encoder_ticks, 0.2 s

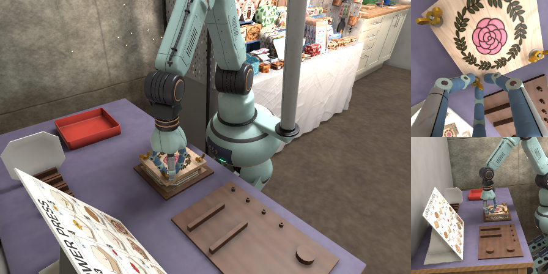R joints -22 10 114 -7 45 -96, 374 155 66, 1 0 -100, -54 84 -1, 19, tips 0 -18 147, 15 9 146, -15 8 146. Torso joints 149. Base. Camera 690 650 560, -56 -62 -54, -75 66 1
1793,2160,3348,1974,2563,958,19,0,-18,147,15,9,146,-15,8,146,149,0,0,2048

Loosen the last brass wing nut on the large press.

1801,2158,3350,1978,2561,612,4,0,-16,146,15,9,146,-9,6,144,149,0,0,2048
